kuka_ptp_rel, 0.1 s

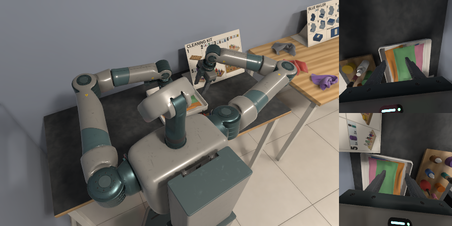R joints 82 83 -71 130 -91 88 -38, 461 -427 950, 21 6 -97, -97 11 -21, 70. L joints 99 -7 -90 99 -94 84 9, 483 -206 949, 19 -11 -98, 97 -10 20, 70. Torso joints 635. Base. Camera -279 200 1810, 58 -32 -75, -52 -85 -4

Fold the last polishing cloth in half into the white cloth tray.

R: PTP_REL {A1 3.95, A2 -0.61, A3 -1.99, A4 -0.96, A5 2.08, A6 2.11, A7 0.29}
R: GRIP(75.4)
L: PTP_REL {A1 0.28, A2 0.07, A3 1.66, A4 -0.89, A5 1.56, A6 1.48, A7 -0.87}
L: GRIP(75.3)
